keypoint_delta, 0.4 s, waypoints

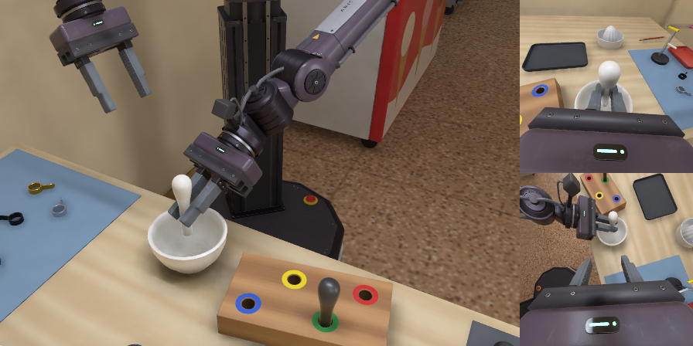R -202 379 687, 41 83 -38, -65 -2 -76, 54. L -115 511 572, -60 48 -65, -73 0 68, 15. Camera 605, 0 61 80, 100 0 0

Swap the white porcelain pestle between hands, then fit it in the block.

R497516496518483495523486492 L477461540486501524458501539
